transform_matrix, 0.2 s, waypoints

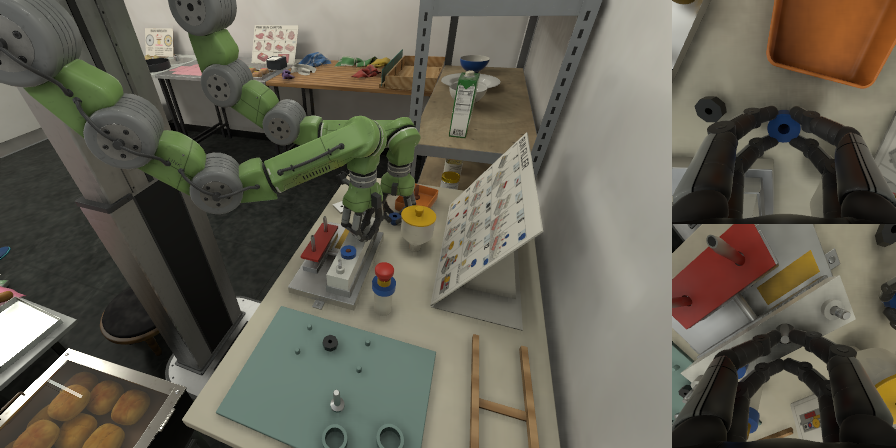R 494 84 96, 0 0 -100, 50 87 0, 6, tips 18 -10 146, 18 13 147, -18 5 144, -18 -7 144. L 539 264 29, 0 0 -100, 100 0 0, 11, tips 19 13 145, 18 -14 145, -18 -13 145, -18 14 146. Camera 682 -530 633, -31 72 -62, 93 35 -5
right matrix: -0.867 0.499 -0.002 0.494 0.499 0.867 -0.002 0.084 0.001 -0.003 -1.000 0.096; gripper: 0.006; thumb: 0.018 -0.010 0.146; index: 0.018 0.013 0.147; middle: -0.018 0.005 0.144; ring: -0.018 -0.007 0.144
left matrix: -0.004 1.000 0.001 0.539 1.000 0.004 -0.004 0.264 -0.004 0.001 -1.000 0.029; gripper: 0.011; thumb: 0.019 0.013 0.145; index: 0.018 -0.014 0.145; middle: -0.018 -0.013 0.145; ring: -0.018 0.014 0.146

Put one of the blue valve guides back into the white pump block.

right matrix: -0.867 0.499 -0.003 0.494 0.499 0.867 -0.002 0.084 0.001 -0.003 -1.000 0.096; gripper: 0.000; thumb: 0.018 -0.005 0.144; index: 0.018 0.004 0.144; middle: -0.018 0.001 0.142; ring: -0.018 -0.003 0.142
left matrix: -0.004 1.000 0.001 0.539 1.000 0.004 -0.004 0.264 -0.004 0.001 -1.000 0.030; gripper: 0.000; thumb: 0.018 0.006 0.142; index: 0.018 -0.001 0.140; middle: -0.018 -0.001 0.140; ring: -0.018 0.000 0.140
